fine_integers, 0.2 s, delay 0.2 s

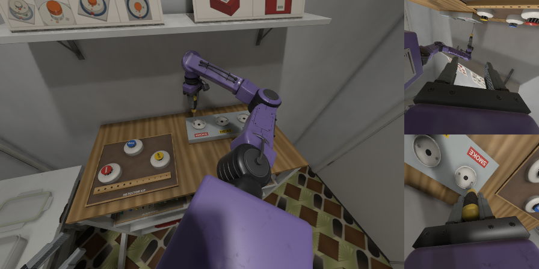R 400 -575 212, 0 -1 -100, 12 99 -1, 30. L 396 81 194, 0 -100 -6, 100 0 0, 60. Base. Head -62 49. Camera 85 -68 648, 30 -58 -75, -89 -46 0
40023,-57521,21239,1943,31322,-82,2999,39568,8137,19375,12456,12560,-11830,6039,0,0,0,-10906,8562

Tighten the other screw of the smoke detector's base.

40300,-57164,21012,16190,26956,49,2047,39601,8091,19372,12455,12566,-11833,6039,0,4,0,-10904,8562
